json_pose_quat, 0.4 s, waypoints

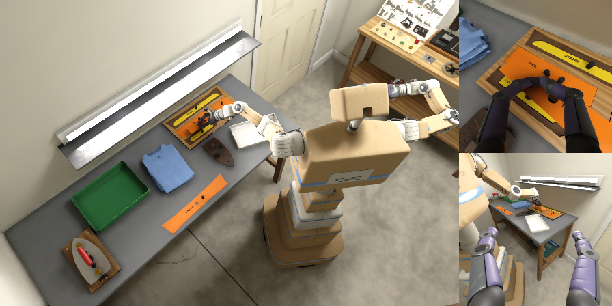R 368 -283 331, 9 98 -17, 99 -10 -4, 126, tips 0 -74 146, 0 74 147. L 486 633 83, 25 72 -65, 95 -31 2, 7, tips 0 12 145, 0 -11 146. Base. Camera -704 602 1684, 51 -6 -86, -13 -99 0
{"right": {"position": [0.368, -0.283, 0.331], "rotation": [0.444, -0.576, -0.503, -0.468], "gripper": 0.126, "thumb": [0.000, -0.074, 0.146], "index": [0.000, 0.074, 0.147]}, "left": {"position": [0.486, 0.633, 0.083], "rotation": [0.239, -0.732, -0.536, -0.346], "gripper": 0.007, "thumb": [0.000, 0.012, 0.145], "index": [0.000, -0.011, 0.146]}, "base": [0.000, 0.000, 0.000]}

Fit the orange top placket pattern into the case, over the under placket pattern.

{"right": {"position": [0.369, -0.283, 0.331], "rotation": [0.443, -0.577, -0.502, -0.468]}, "left": {"position": [0.487, 0.633, 0.083], "gripper": 0.000, "thumb": [0.000, -0.009, 0.134], "index": [0.000, 0.021, 0.126]}, "base": [0.023, -0.027, 0.099]}
